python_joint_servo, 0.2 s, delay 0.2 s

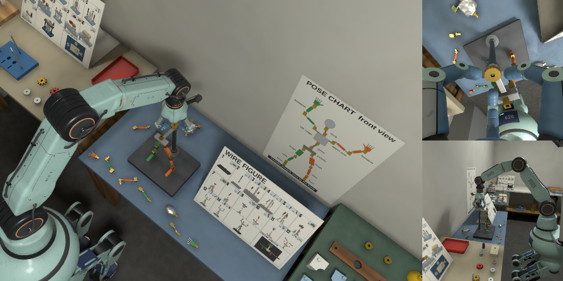R joints 11 25 85 2 60 132, 515 -106 922, -1 -1 -100, -81 -59 1, 36, tips 0 -26 133, 23 13 133, -22 13 133. Torso joints 186. Base. Camera -13 -545 2192, 40 21 -89, 62 -78 9
arm.servo_j([0.198, 0.429, 1.489, 0.034, 1.045, 2.299])
arm.gripper.move(0.036)
arm.move_thumb(0.000, -0.026, 0.133)
arm.move_index(0.023, 0.013, 0.133)
arm.move_middle(-0.022, 0.013, 0.133)
torso.move(0.186)
base.move(0.000, 0.000, 0.000)

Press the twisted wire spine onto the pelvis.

arm.servo_j([0.250, 0.406, 1.472, 0.041, 1.103, 2.178])
arm.gripper.move(0.026)
arm.move_thumb(0.000, -0.021, 0.133)
arm.move_index(0.019, 0.010, 0.133)
arm.move_middle(-0.018, 0.010, 0.133)
